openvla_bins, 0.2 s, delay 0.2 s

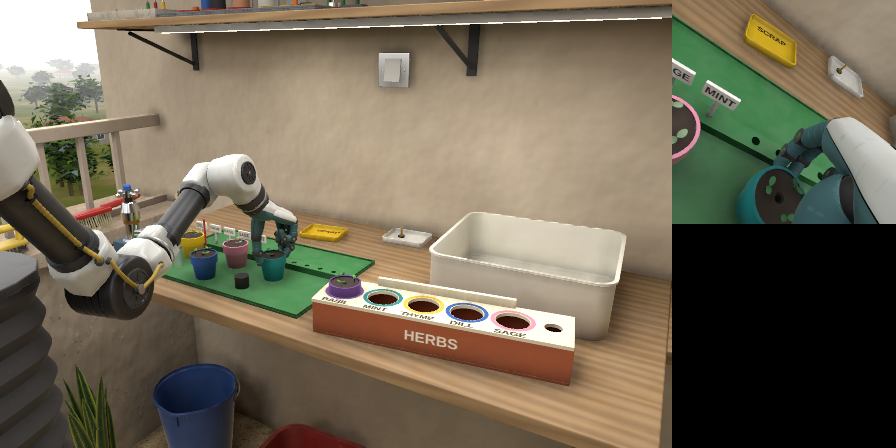R -135 65 1147, 1 95 31, 63 -25 73, 52, tips 15 10 124, 23 77 126, 6 77 125, -10 40 65, -21 39 58. Base. Camera 479, -1 -95 -31

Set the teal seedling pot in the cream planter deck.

132 117 119 128 133 130 98 128 128 128 128 128 128 128 128 128 128 128 127 129 128 127 128 128 128
